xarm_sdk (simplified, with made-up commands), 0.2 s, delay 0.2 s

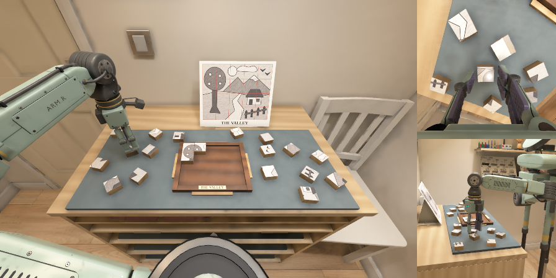R 631 271 68, 0 0 -100, -89 -45 0, 46. Base. Head 0 45. Camera 237 0 467, 71 0 -70, 0 -100 0
arm.set_servo_cartesian([630.9, 270.6, 68.5, 179.9, -0.2, -63.1])
arm.set_gripper_position(327)
base.move(0.0, 0.0, 0.0)
head.move(-0.1, 44.8)

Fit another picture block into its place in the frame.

arm.set_servo_cartesian([631.8, 274.1, 67.9, 180.1, 0.1, -62.9])
head.move(-0.1, 44.9)
